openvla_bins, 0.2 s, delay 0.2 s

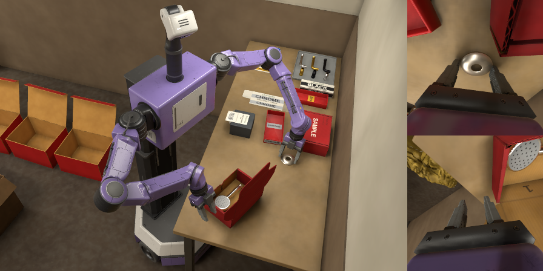R 21 317 1497, 28 82 50, 68 -54 50, 40. L 419 108 1835, -15 81 56, 84 40 -35, 71. Base. Camera 1440, 2 -67 -74

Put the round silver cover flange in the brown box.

128 128 128 128 128 128 109 129 130 128 128 128 128 243 128 128 128
